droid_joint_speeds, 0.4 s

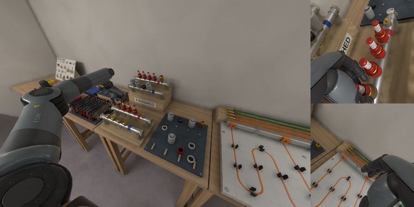R joints 74 138 -42 134 121 -68 27, 401 -364 403, -1 0 -100, 100 0 -1, 96, tips 17 -13 122, 29 106 123, 6 107 125, -18 107 121. L joints 69 76 -71 55 120 -72 -58, 611 525 128, -13 14 -98, -66 72 19, 31, tips 18 -23 124, 26 -70 125, 6 -71 125, -13 -41 60. Torso joints 665. Base. Head 22 36. Camera 131 33 576, 75 30 -58, 37 -93 0

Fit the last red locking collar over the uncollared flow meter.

[0.00, 0.00, 0.00, 0.00, 0.00, 0.00, 0.00, 0.00, 0.000, 0.000, 0.000, 0.000, 0.000, 0.000, 0.000, 0.000, 0.000, 0.000, 0.000, 0.000, 0.04, 0.03, 0.02, 0.03, -0.02, -0.06, 0.04, 0.55, -0.002, 0.012, 0.000, 0.002, -0.014, 0.000, 0.000, -0.004, 0.000, 0.001, 0.000, 0.010, 0.000, 0.000, 0.000, 0.000, 0.00, 0.00]
